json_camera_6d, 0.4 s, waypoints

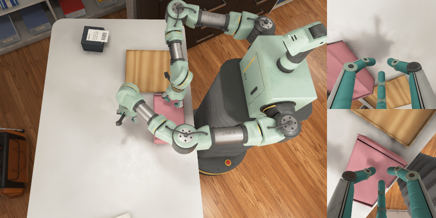R 49 -45 1225, -10 36 93, 99 1 10, 32, tips 0 -24 147, 21 12 146, -21 12 147. L -157 28 1179, -8 35 93, -100 1 -9, 32, tips 0 24 147, 21 -12 146, -21 -12 146. Base. Camera 2100, 8 -36 -93
{"right": {"position": [0.049, -0.045, 1.225], "rotation": [-0.029, -0.934, 0.355, 0.995, 0.008, 0.102], "gripper": 0.032, "thumb": [0.000, -0.024, 0.147], "index": [0.021, 0.012, 0.146], "middle": [-0.021, 0.012, 0.147]}, "left": {"position": [-0.157, 0.028, 1.179], "rotation": [0.043, 0.935, -0.351, -0.996, 0.013, -0.087], "gripper": 0.032, "thumb": [0.000, 0.024, 0.147], "index": [0.021, -0.012, 0.146], "middle": [-0.021, -0.012, 0.146]}, "base": [0.000, 0.000, 0.000]}

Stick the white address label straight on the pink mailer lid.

{"right": {"position": [-0.055, -0.179, 1.256], "rotation": [0.005, -0.939, 0.343, 0.929, 0.131, 0.346], "gripper": 0.032, "thumb": [0.000, -0.024, 0.147], "index": [0.021, 0.012, 0.147], "middle": [-0.021, 0.012, 0.147]}, "left": {"position": [-0.156, 0.027, 1.179], "rotation": [0.043, 0.935, -0.352, -0.996, 0.013, -0.087], "gripper": 0.032, "thumb": [0.000, 0.024, 0.147], "index": [0.021, -0.012, 0.146], "middle": [-0.021, -0.012, 0.146]}, "base": [0.000, 0.000, 0.000]}
